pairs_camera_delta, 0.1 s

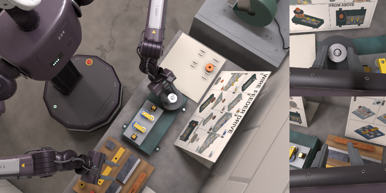R -117 283 1149, 71 33 63, -25 94 -22, 40. L 117 1 1308, 49 62 61, -70 70 -15, 40. Base. Camera 1401, 0 -23 -97

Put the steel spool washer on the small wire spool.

R: position x=+0 y=+0 z=+0 | L: position x=+1 y=+0 z=+0 grip=+10 | base forward=+0 left=+0 turn_left=+0.0
